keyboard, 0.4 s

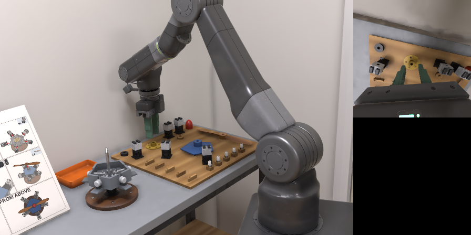R -113 545 1413, 0 100 0, 44 0 90, 34. Base. Camera 1424, -2 33 94, 100 6 0

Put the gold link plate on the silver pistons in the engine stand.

> f19 s1
